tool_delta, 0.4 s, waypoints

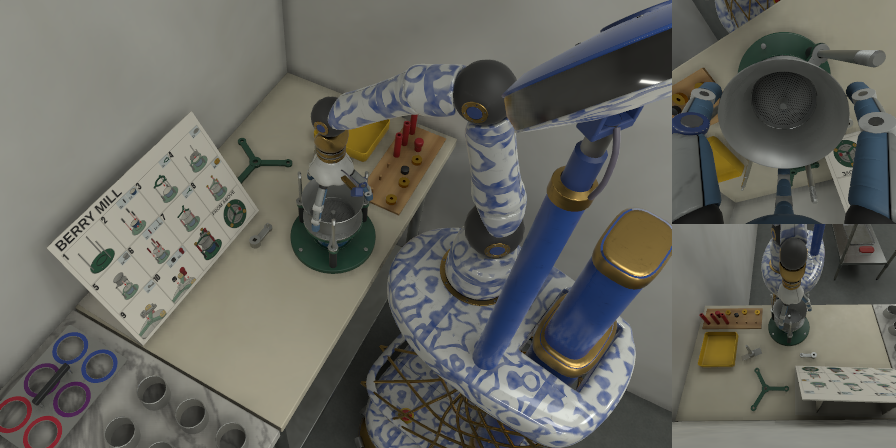R -3 1073 826, 1 100 0, -100 1 -9, 142, tips 0 -82 146, 71 41 146, -70 40 147. Base. Camera 1222, 0 82 58, 100 -1 0

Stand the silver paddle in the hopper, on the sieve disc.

R501500485t500504500i497499500m502499500 B500500500
